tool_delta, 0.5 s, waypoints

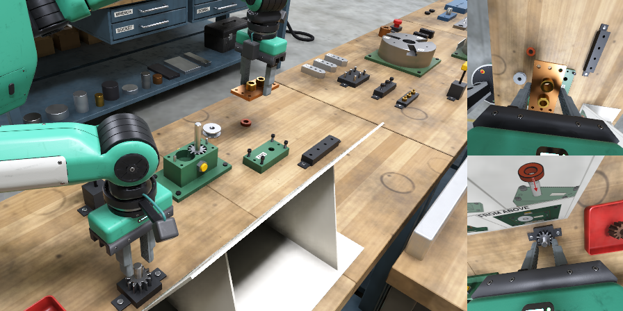R -112 505 413, 0 100 0, -66 0 -75, 28. L 84 421 880, 0 100 -1, 75 0 -66, 58. Camera 580, 4 58 81, 100 -7 0

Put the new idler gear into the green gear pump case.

R499500529 L500500498500500500490
